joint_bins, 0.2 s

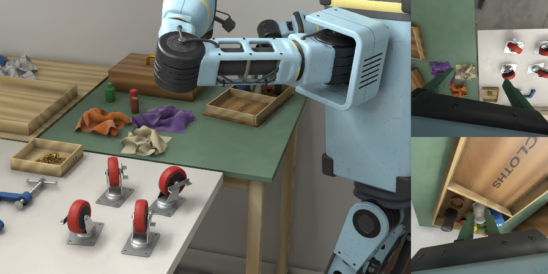R joints 69 26 -74 80 45 -85 81, 559 -181 912, 31 -16 -94, 48 88 1, 23. L joints 101 66 -76 123 93 -101 71, 373 312 1154, 14 3 -99, -24 97 -1, 110. Torso joints 520. Base. Camera -774 1424 1748, 63 -64 -44, -71 -70 1

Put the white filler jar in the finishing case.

128 128 128 128 128 128 128 87 128 128 128 128 128 128 128 255 128 128 128 128
